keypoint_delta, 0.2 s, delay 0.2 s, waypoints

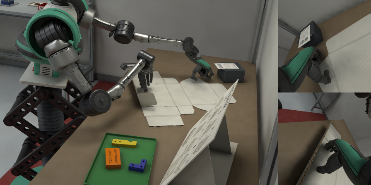R 56 723 1512, 18 98 0, -15 3 99, 71, tips 15 4 125, 21 90 125, 4 90 125, -12 90 121, -28 92 108. L 359 739 1670, -7 100 -2, -96 -7 -28, 30, tips 16 -16 107, 16 -78 108, 6 -44 75, -10 -40 66, -22 -39 60. Base. Camera 748, 2 44 90, 100 -4 0

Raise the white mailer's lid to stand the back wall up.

R500502499501499496500499504t500500500i500500500m500501500r500500500l500500500 L500502499496500500505500503t500501500i500500500m500500500r500500500l500500500 B500500500
